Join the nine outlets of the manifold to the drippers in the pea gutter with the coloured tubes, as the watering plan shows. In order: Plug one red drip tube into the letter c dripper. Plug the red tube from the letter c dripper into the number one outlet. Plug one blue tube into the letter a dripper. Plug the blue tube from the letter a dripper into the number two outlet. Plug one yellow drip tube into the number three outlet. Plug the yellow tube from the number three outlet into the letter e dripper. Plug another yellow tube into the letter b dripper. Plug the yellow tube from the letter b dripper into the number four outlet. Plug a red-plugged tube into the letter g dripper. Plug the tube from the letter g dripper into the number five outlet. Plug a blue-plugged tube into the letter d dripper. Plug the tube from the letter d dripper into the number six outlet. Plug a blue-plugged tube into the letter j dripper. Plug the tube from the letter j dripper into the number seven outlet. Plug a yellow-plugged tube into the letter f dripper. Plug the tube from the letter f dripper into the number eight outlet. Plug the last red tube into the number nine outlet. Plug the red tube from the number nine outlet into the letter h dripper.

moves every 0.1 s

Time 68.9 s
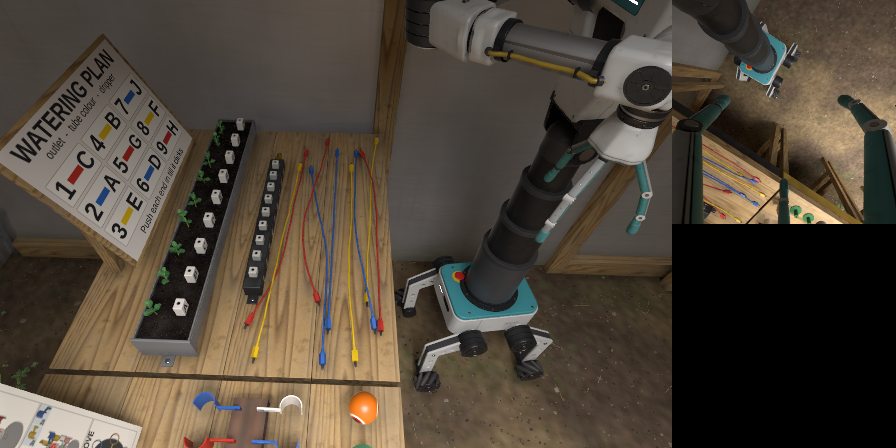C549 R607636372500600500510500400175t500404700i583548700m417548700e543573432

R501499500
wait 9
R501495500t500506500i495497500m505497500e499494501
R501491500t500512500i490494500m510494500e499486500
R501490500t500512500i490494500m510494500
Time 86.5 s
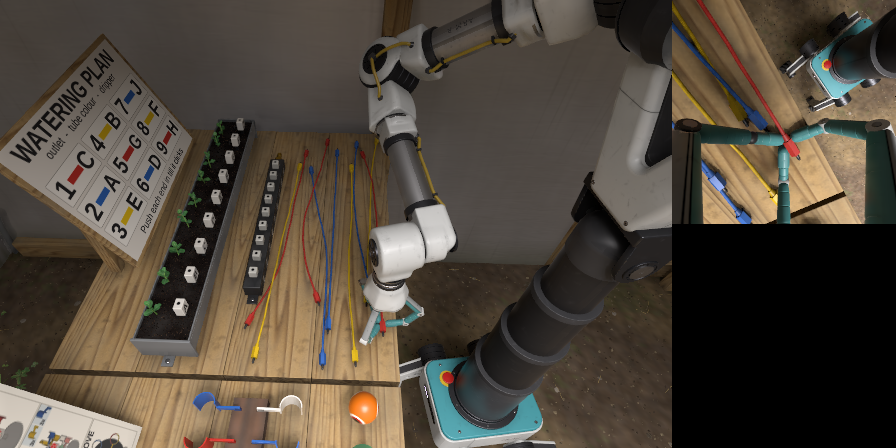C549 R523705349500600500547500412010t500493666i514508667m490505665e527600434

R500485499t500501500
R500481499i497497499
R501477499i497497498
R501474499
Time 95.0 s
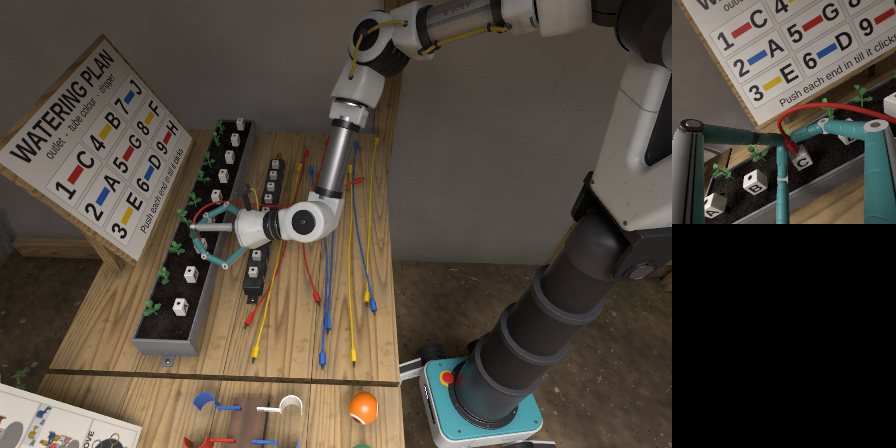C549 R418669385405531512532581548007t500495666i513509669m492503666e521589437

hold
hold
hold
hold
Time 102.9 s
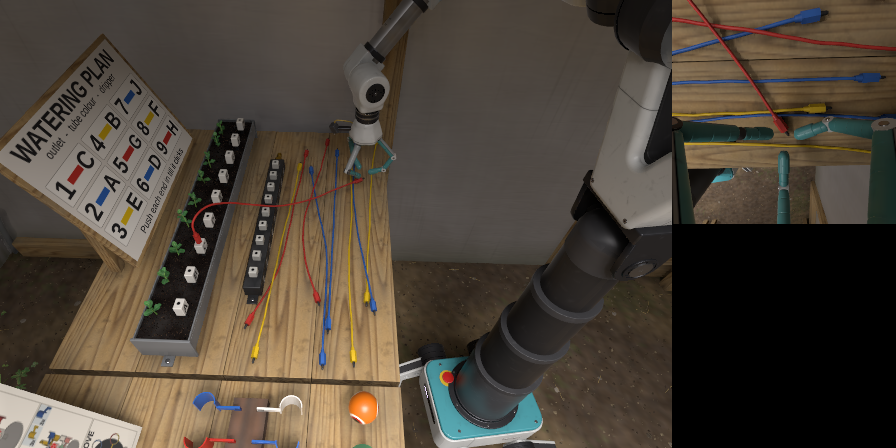C549 R519697462500600500556500583030t500478667i518511667m482510667e573557487

R499512494500492500500e488506496
R499518494e484509494
R499519496
R501515498
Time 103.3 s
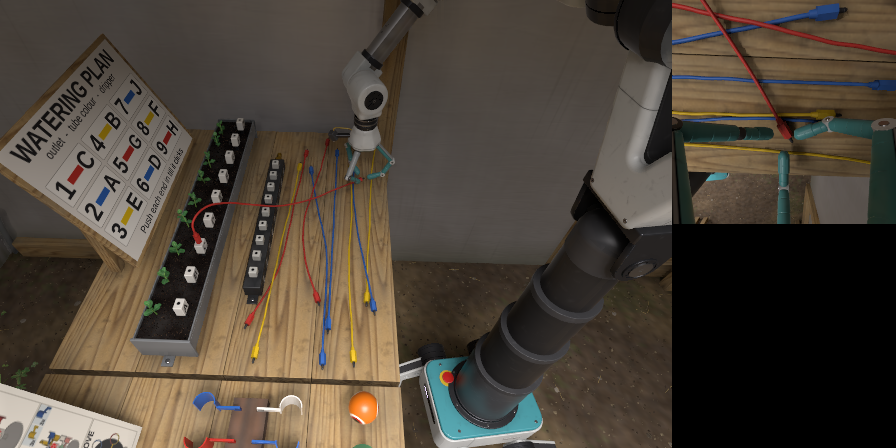C549 R519702460500600500551500586030t500478667i518511667m482510667e569559486

R501511498
R497506496
R492502493
R492500493
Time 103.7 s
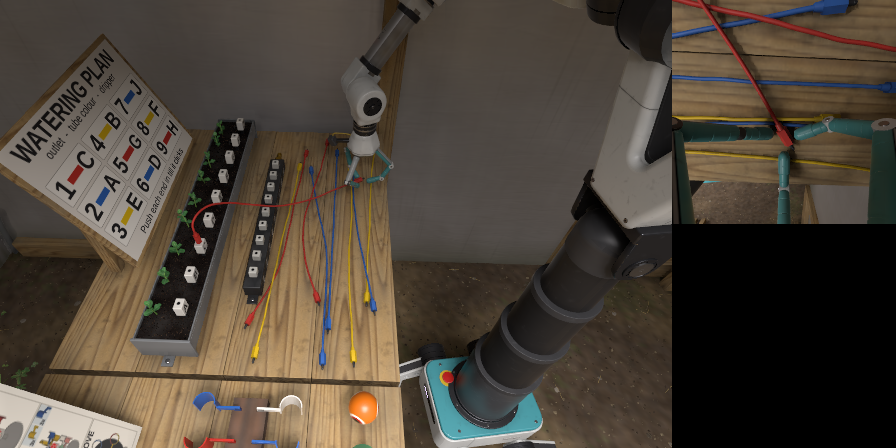C549 R518705460500600500550500586030t500478667i518511667m481511667e566561485

Rt500502500i498498500m502498500
R498502497t500501500i499498500m501499500
R499505499t500503498i496497498m504497498
R500505499t500502501i499499501m503498501
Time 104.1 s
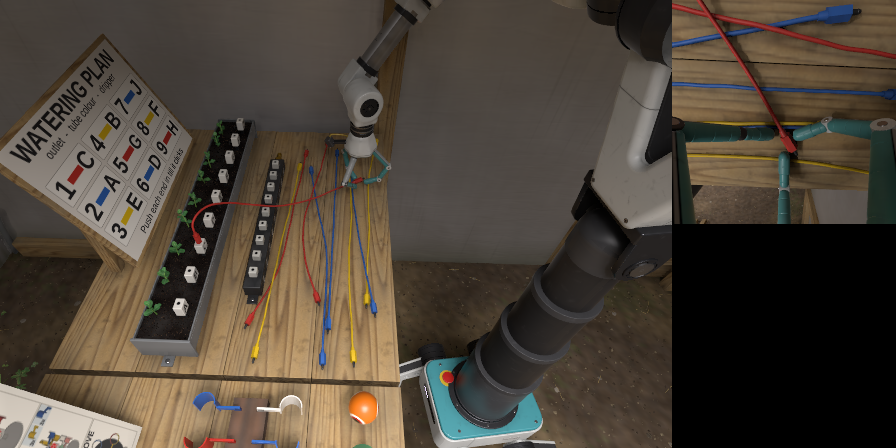C549 R516705459500600500550500586027t500480667i516510666m482511666e565562484

Rt500502500i498498500m502498500
Rt500502499i497498500m504498500
Rt500503498i496497499
Rm504498500
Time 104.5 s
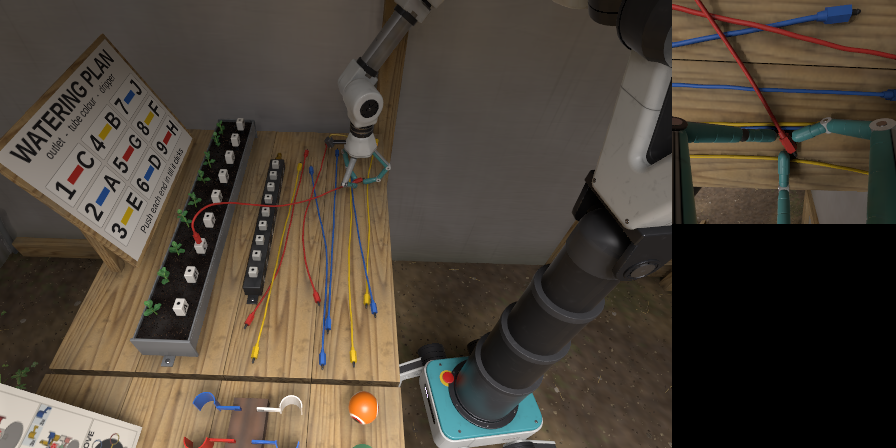C549 R516705459500600500550500586023t500483665i515509665m483510665e565562484

hold
Ri497498500m504498501
hold
R501499498t500501500
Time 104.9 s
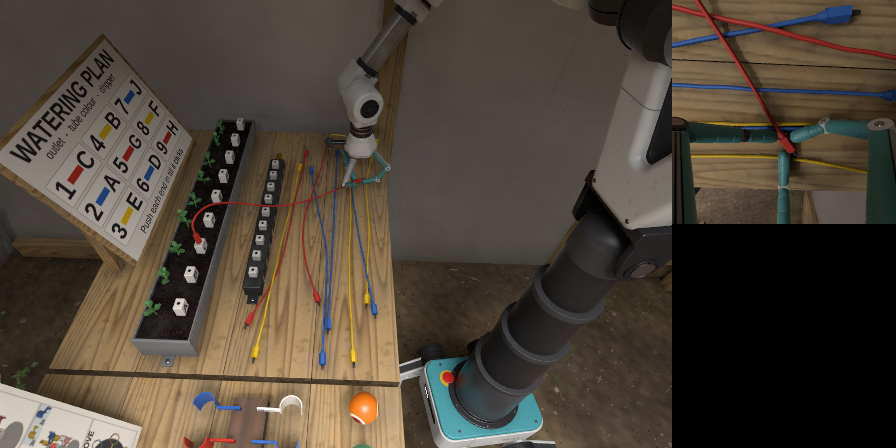C549 R516705459500600501550500586020t500485665i514508665m485509664e565562484

R501495498
R500489498i497499500m503498501
R500483499t500502500
R502476499i497498500m502499500
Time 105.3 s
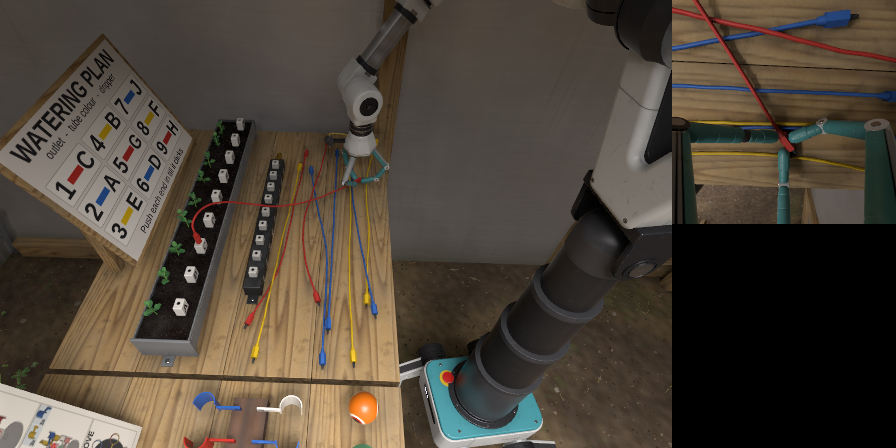C549 R516703459500600500550500586016t500486665i512507665m487507666e566561485

R502473498t500502500m503499499
R502478498t500502500i497498499
Ri496498498m503499499
R501494499t500502499
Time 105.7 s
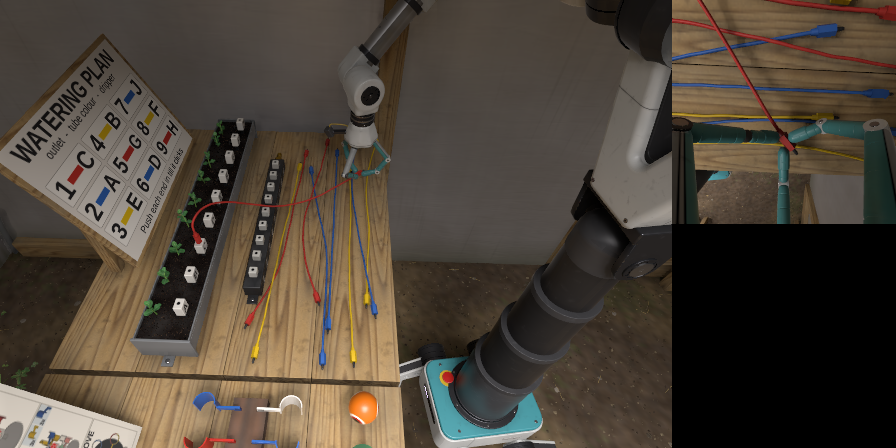C549 R516697459500600500550500586014t500487666i512507666m488507666e570558486

hold
hold
hold
Rt500503499i495497498m504499499
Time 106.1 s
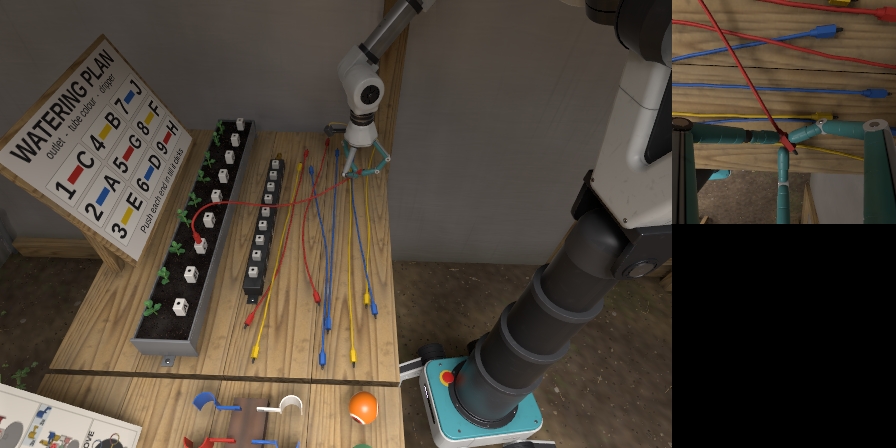C549 R516696459500600500550500586014t500487666i512507666m488506666e570557486

Rt500505498i492495496m507497497
Rt500505497i491495495e502504500
Ri491494495m507498497
Rt500504498e507507501
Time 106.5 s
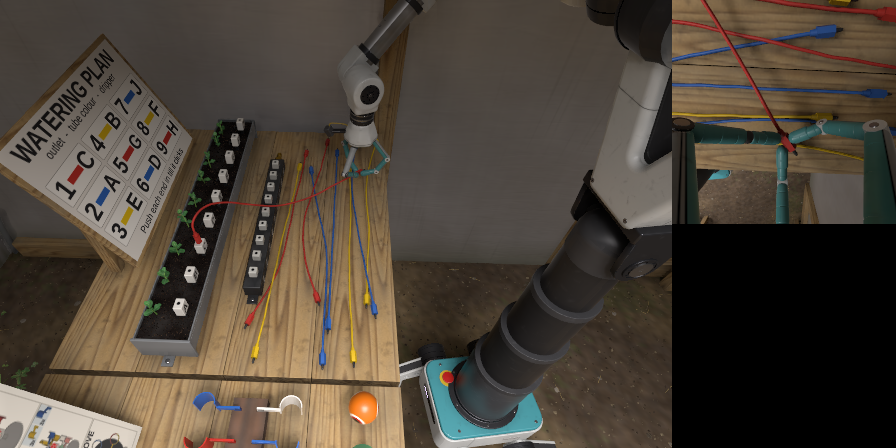C549 R516697459500600500550500586011t500489664i511507666m489504665e570558486

Rm507501498
Ri491493494m507501497e509509501
hold
Re508507501
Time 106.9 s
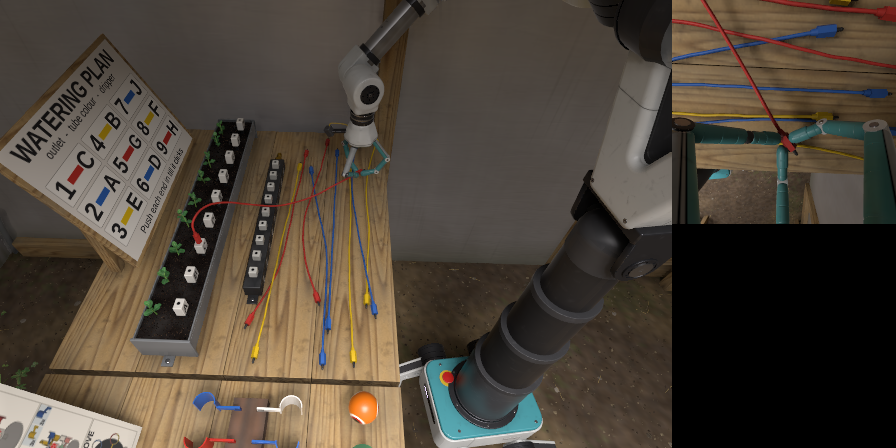C549 R516697459500600500550500587011t500489665i512507666m489504665e572560487

Rt500503499m507502497
Re506509500
hold
R502499498e507509500
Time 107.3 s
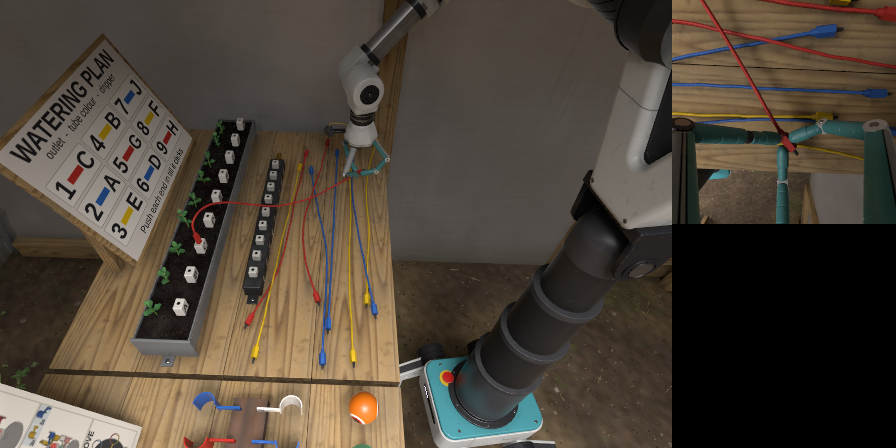C549 R516697459500600500550500586011t500489665i512507667m489504665e574562487

Re508509500
hold
Ri491492494m508503498e509510500
hold
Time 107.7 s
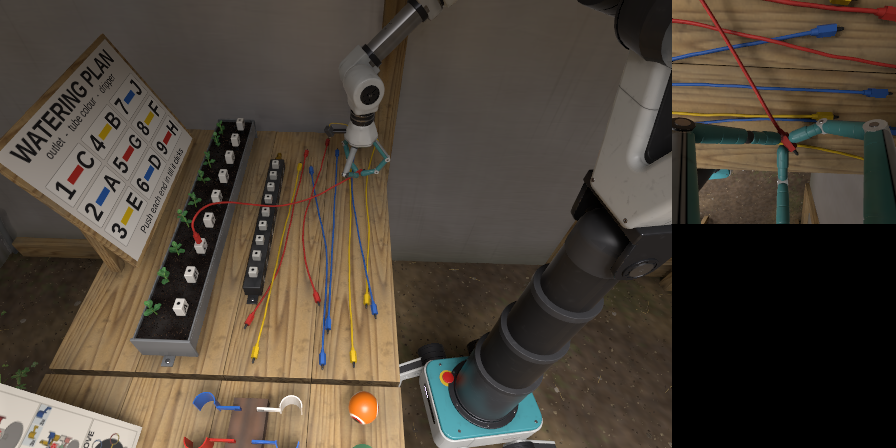C549 R516696459500600500550500586011t500489665i512507667m490505665e576564487

Re511511500
Re512511500
Re512514499
Re513514499
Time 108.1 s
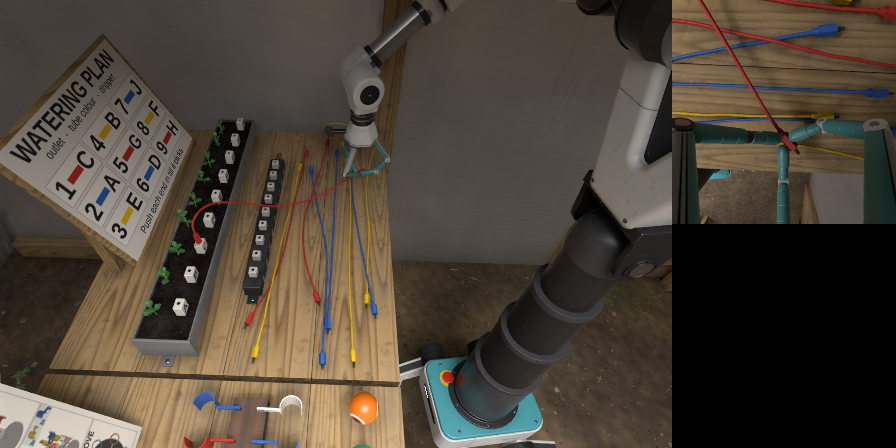C549 R516697459500600500550500587011t500489665i513506667m490505665e580567487

Re513516498
Re515517498
Rt500502499i490493492m506504498e516520497
Re519522496
